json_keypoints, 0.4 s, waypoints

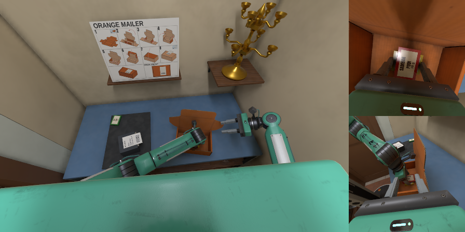R 445 -300 1091, 18 87 -47, 98 -20 0, 45. L 462 -161 891, 28 -6 -96, -20 -98 0, 76. Base. Head -5 56. Camera 125 -8 1703, 56 -5 -83, -8 -100 0
{"right": {"points": [423.7, -404.1, 1146.4, 413.1, -293.5, 1090.6, 477.0, -306.7, 1090.4]}, "left": {"points": [428.7, -154.7, 1006.2, 452.0, -208.2, 891.0, 471.5, -114.5, 891.2]}, "base": [0.0, 0.0, 0.000], "head": [-0.083, 0.971]}

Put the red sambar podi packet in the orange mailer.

{"right": {"points": [424.0, -404.4, 1146.4, 413.4, -293.7, 1090.6, 477.3, -306.9, 1090.4]}, "left": {"points": [416.0, -151.9, 1050.2, 439.3, -205.2, 934.8, 458.8, -111.3, 935.3]}, "head": [-0.084, 0.971]}
